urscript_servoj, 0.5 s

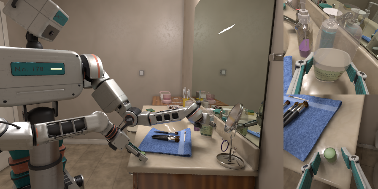R joints 59 -10 -89 76 -151 54 7, 456 318 26, 22 67 -71, 95 -32 0, 58. L joints 35 20 20 66 98 99 37, 531 798 77, -12 86 -50, 99 14 0, 79. Torso joints 327. Camera 1011 -158 428, -74 65 -15, 66 75 -1
servoj([1.0297, -0.1823, -1.5534, 1.3347, -2.6285, 0.9395, 0.1269]) # right
rq_move(153) # right
servoj([0.6035, 0.3465, 0.3503, 1.1552, 1.7082, 1.7232, 0.6536]) # left
rq_move(115) # left
set_torso([0.327])

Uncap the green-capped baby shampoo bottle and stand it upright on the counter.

servoj([0.6043, 0.3457, 0.3521, 1.1522, 1.7112, 1.7256, 0.6506]) # left
rq_move(53) # left
